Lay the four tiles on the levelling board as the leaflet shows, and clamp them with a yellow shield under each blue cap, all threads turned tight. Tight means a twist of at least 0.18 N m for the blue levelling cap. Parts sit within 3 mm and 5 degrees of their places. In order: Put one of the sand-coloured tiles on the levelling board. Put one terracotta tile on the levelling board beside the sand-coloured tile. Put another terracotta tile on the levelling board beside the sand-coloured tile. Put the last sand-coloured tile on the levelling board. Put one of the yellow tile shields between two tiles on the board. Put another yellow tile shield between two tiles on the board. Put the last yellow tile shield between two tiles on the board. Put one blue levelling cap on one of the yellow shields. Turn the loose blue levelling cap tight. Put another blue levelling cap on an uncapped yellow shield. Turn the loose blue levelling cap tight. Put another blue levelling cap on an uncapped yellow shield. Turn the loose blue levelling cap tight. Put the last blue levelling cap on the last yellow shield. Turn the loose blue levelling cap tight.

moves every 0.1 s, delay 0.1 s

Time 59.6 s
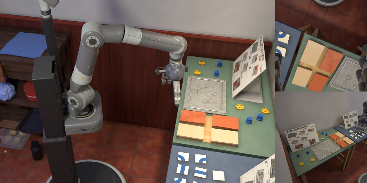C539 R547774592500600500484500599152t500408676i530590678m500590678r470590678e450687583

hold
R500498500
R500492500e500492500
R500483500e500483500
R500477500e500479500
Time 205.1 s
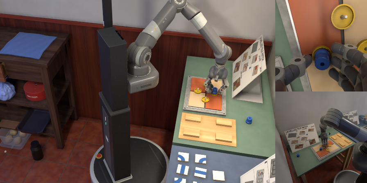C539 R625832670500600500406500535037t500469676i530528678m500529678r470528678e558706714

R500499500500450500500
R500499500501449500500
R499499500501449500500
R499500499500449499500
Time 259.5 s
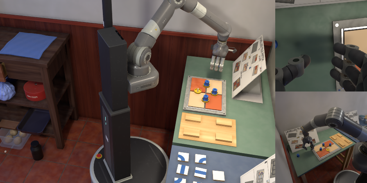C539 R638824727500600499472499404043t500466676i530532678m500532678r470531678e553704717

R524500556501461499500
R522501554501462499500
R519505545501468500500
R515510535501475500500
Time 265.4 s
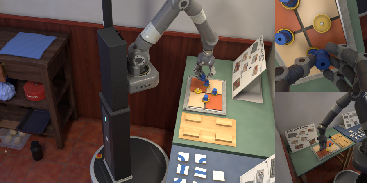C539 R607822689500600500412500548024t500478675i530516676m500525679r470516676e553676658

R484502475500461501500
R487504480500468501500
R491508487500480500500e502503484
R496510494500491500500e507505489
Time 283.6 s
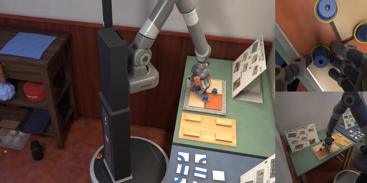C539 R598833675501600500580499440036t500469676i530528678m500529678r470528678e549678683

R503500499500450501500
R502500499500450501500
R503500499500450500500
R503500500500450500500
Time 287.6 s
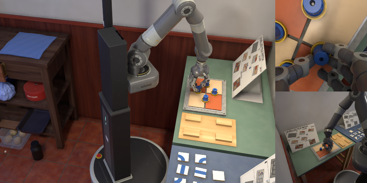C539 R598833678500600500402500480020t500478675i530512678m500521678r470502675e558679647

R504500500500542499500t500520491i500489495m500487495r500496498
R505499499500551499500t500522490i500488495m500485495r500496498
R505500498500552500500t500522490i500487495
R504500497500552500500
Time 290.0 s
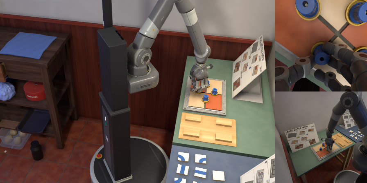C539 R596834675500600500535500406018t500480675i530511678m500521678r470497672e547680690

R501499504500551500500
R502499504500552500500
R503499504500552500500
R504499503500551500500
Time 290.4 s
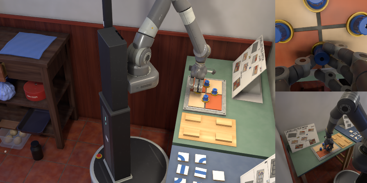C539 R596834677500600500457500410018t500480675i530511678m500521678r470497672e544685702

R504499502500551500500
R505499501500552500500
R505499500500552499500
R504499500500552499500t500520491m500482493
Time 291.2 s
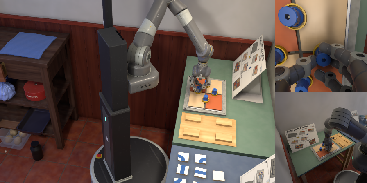C539 R600834677500600500405500531020t500482674i530504675m500525679r470497672e540701723

hold
Rt500514494i500499499m500481494
Rt500505498i500499500m500493498
Rt500499500i500501500m500501500r500501500
Rt500498500i500502500m500502500r500502500
Rt500497500i500504500m500503500r500504501
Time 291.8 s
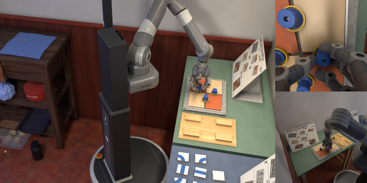C539 R600834677501600500406501533024t500480674i530504676m500527679r470497672e540701723

Rt500496500i500505500m500503500r500505501
Rt500485501i500522501m500511499r500518503
Rt500485501i500525501r500527504
Rt500490501i500527502m500506499r500522503
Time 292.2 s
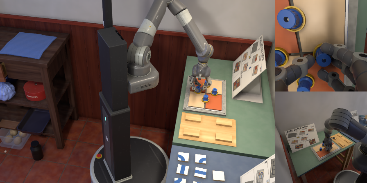C539 R600834677501600500406501534038t500472675i530514676m500533679r470508674e540701723

Ri500525501m500499500r500519503
Ri500509501m500496500
Ri500500501m500496500r500507501
R499499500
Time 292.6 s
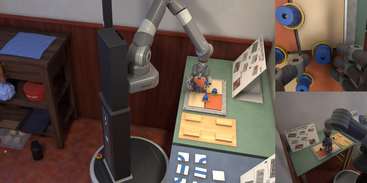C539 R600834678501600500406500533046t500465676i530538677m500535678r470530678e539701724

R499494500r500502500
R499487499
R500477499
R499469500500499500500
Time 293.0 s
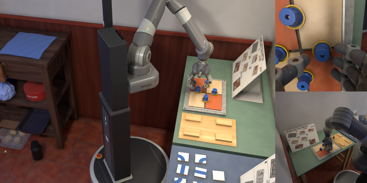C539 R600830678500600500406500533045t500465676i530534678m500533678r470533678e538699723

R496462501500493500500
R493457501500486501500
R490460502500481501500
R489467502500478500500
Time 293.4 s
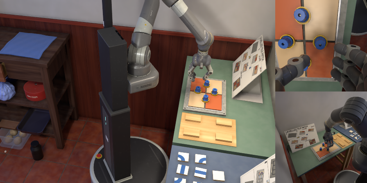C539 R598812678501600500402501519045t500465676i530533678m500533678r470533678e527688717

R490474502499479501500
R492479502499482501500
R494485502500487501500
R495490501500492501500
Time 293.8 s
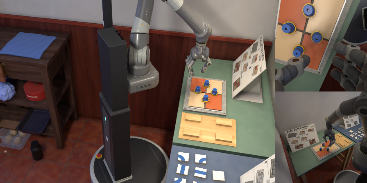C539 R594801679501600500401501490045t500465676i530533678m500533678r470533678e517678708

R498495500500496500500
hold
hold
hold
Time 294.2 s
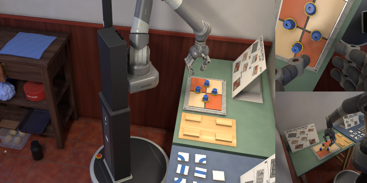C539 R593799680501600500401501484045t500465676i530533678m500533678r470533678e514676705

hold
hold
hold
hold
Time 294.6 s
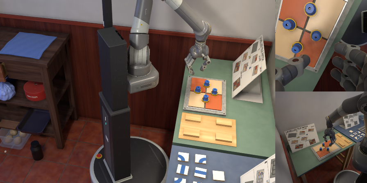C539 R593799679500600500401500484045t500465676i530533678m500533678r470533678e514676705

hold
hold
hold
hold
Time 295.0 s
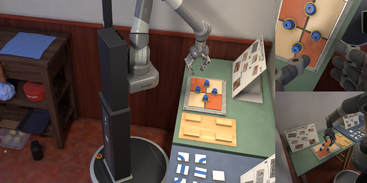C539 R593799679500600500401500484045t500465676i530533678m500533678r470533678e514676705

done
